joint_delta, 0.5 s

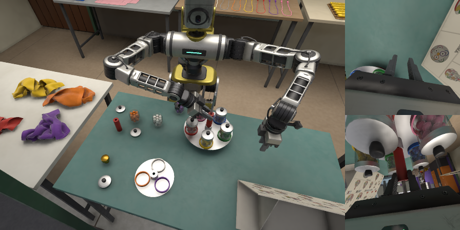R joints 97 24 -102 108 -71 30 -21, 368 113 153, -6 77 -64, -100 -7 0, 27. L joints 112 56 -116 89 -78 83 -63, 480 340 132, 0 0 -100, 100 -3 0, 29. Torso joints 338. Base. Camera 967 53 832, -64 -13 -76, -18 98 -2

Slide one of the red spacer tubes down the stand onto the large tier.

R499501501499501501497513 B500500500
